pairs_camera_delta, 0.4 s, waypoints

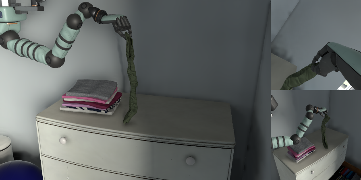R -35 -252 1240, 51 86 7, 77 -42 -48, 0, tips 15 34 124, 21 54 125, 5 44 67, -11 41 61, -27 39 54. Base. Camera 1447, 1 -95 -32

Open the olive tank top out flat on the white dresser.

position x=-12 y=-25 z=-50 rotation rx=-1.1 ry=+2.1 rz=-2.5 thumb thumb_x=+1 thumb_y=+2 thumb_z=+0 index index_x=+0 index_y=-3 index_z=-1 middle middle_x=+0 middle_y=+0 middle_z=+1 ring ring_x=+0 ring_y=+0 ring_z=+0 little little_x=+0 little_y=+0 little_z=-1 | base forward=+0 left=+0 turn_left=+0.0
